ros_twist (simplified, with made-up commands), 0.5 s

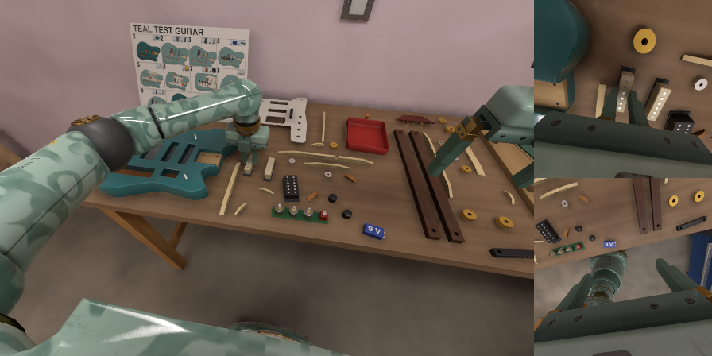R 393 -265 1120, 0 0 -100, 0 -100 0, 110. L 565 141 890, 0 1 -100, -3 -100 -1, 18. Base. Head 10 52. Camera 143 13 1361, 61 11 -79, 17 -98 0

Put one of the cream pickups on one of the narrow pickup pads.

right_twist: {linear: {x: 0.000, y: 0.000, z: 0.000}, angular: {x: 0.00, y: 0.00, z: 0.00}}
right_gripper: {position: 0.110}
left_twist: {linear: {x: -0.002, y: 0.021, z: 0.106}, angular: {x: -0.01, y: 0.00, z: 0.00}}
left_gripper: {position: 0.000}
cmd_vel: {linear: {x: 0.000, y: 0.000}, angular: {z: 0.000}}
head: {pan: 0.00, tilt: 0.00}
